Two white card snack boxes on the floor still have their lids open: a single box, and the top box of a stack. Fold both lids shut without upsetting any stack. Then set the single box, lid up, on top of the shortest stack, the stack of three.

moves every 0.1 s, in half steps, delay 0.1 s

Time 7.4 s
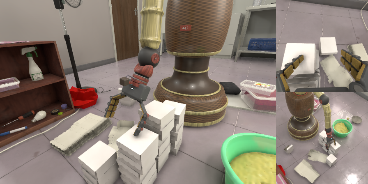C524 R479580357459586469423485562132e524419401

R501494503
hold
hold
hold
hold
R499474509502502501500
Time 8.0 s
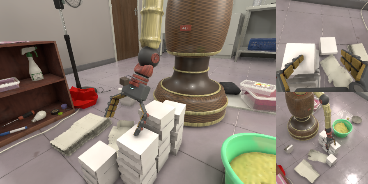C524 R479580357459586469423485562132e524419401

R500450519502504501500
R496422533500508500500
R496412552500510500500
R494416574500516500500
R494434593501522498500
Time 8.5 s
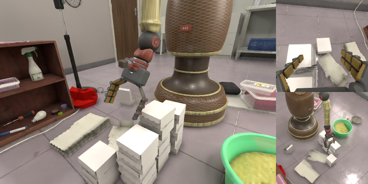C524 R479565365457585471426485566132e522405402

R493460609501528498500
R491478617500530500500
R494494623502532501500
R492498622503532499500
R493502621503532499500
